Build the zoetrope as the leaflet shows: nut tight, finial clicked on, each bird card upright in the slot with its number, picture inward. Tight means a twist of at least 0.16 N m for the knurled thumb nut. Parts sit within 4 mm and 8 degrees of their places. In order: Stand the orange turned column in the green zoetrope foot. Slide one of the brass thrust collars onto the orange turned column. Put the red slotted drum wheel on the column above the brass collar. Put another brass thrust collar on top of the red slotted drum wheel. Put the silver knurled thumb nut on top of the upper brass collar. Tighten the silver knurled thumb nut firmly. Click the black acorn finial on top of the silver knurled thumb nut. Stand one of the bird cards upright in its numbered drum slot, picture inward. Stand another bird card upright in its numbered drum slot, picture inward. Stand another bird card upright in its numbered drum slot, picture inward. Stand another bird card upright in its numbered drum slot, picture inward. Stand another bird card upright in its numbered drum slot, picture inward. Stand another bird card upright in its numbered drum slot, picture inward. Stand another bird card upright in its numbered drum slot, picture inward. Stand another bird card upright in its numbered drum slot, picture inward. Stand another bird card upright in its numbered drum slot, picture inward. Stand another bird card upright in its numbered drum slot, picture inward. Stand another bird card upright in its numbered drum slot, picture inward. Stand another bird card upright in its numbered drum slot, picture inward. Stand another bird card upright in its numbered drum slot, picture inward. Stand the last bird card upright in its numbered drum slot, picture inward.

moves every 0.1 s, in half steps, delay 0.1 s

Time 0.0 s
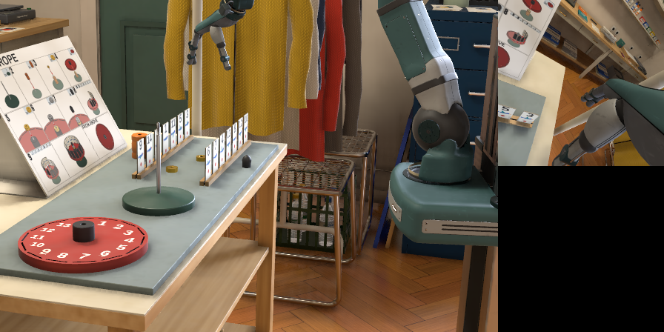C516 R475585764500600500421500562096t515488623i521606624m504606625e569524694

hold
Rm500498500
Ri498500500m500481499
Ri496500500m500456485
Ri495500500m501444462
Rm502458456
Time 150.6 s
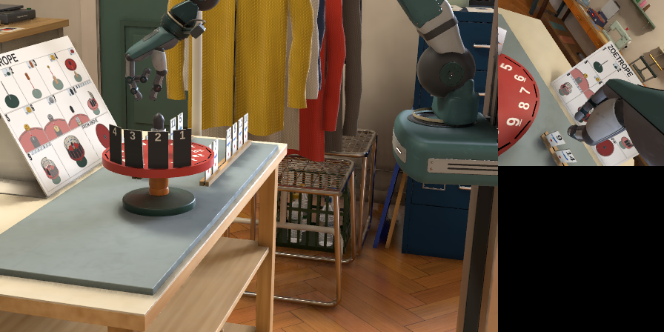C516 R448587675500600506400500498005t515533624i516561625m507544574e556496673

R519530617504518501500
R519532617504518501500
R519532617504518499500
R519530617504516499500
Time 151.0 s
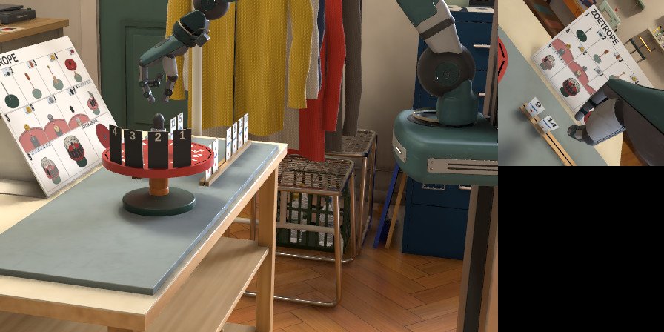C516 R452594698501600508401500511005t515533624i516561625m507544574e555497680

R519530617504516501500
R519530617504516501500
R519532617504518499500
R518532615504516499500
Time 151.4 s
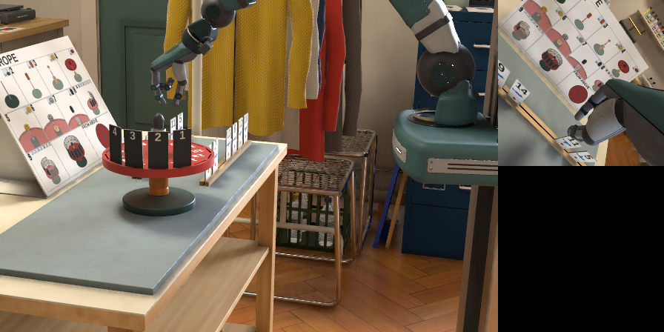C516 R455599719502599510402500521005t515533624i516561625m507544574e553500686

R517532607504514499500
R515526582503512501500
R511520554503508501500
R506510528
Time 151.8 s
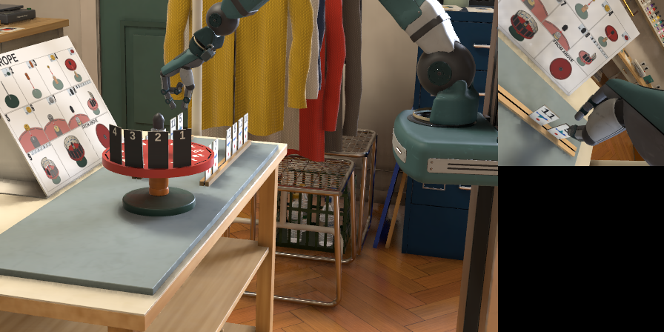C516 R458606739504599511405500531005t515533624i516561625m507544574e550504694

hold
hold
hold
R501514502
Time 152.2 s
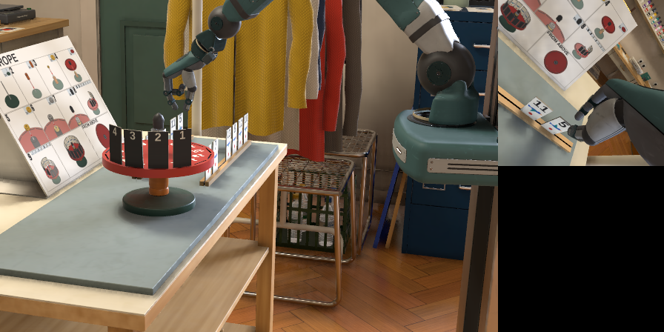C516 R459607742504599512405500532005t515533624i516561625m507544574e550505696

R501528502
R501538502
R500534500499500498500t500505500i500496500
R500522500
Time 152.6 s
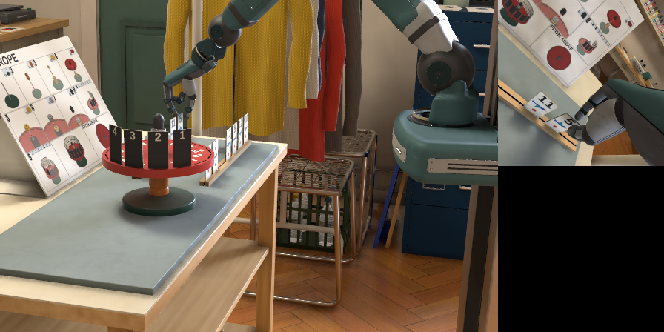C516 R459613743504599512405500532005t515533624i516561625m507544574e548507697

R500510500t500505500i500496500
Rt500505500i500495500
Rt500504500
Rt500505500i501495500
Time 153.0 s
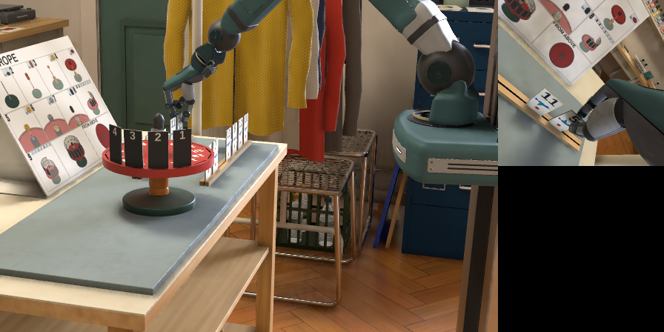C516 R459615743505599512405501532000t515539625i516556626m507544574e547508698

Rt500502499i500498499
Rt501503498i501496498m500500498
Rt501505498i501495498m500500497
Ri501494499m500500497
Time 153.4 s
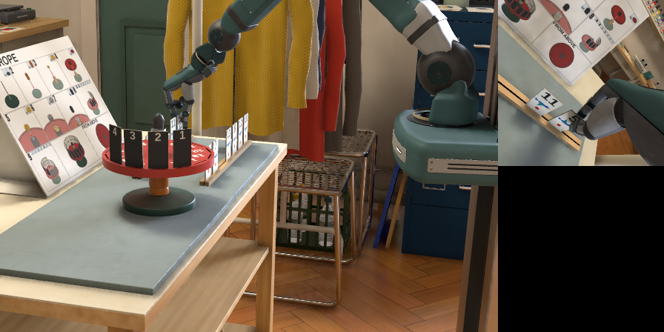C516 R459615743505599512405501532000t515540624i516554625m507544573e547508698

Rm500500497
R499500498
hold
Rm500500498
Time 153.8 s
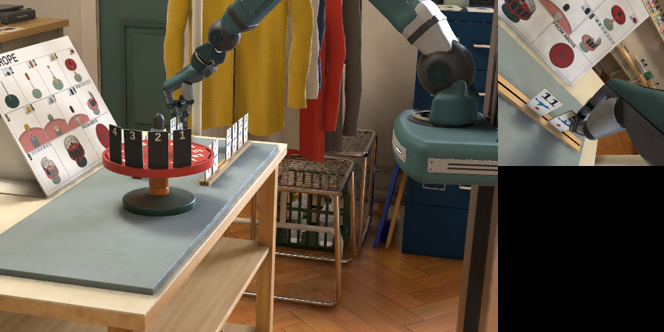C516 R459615743505599512405501532000t515540624i516553626m507544570e547508698

hold
hold
R500486500
R500468500
R500440500
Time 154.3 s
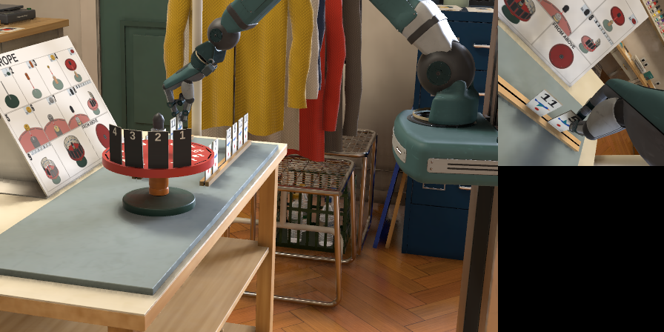C516 R459612742505599512405501532000t515540624i516553626m507544568e548507697

R501418497
R499400492
R495396481498498501500
R489412453499494503500
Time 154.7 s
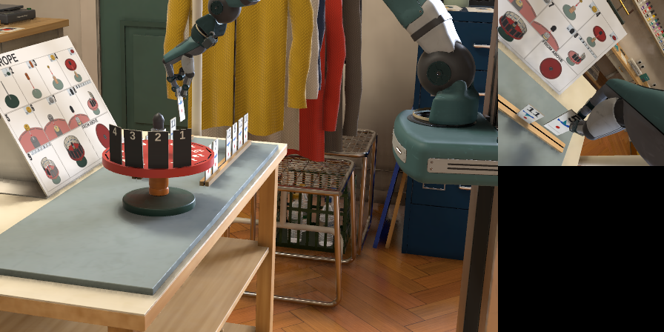C516 R459596741504599511405500532000t515540624i516553626m507544568e553502694

R484434425499490503500
R479464406499486503500
R475486396496486501500
R476500392497484503500
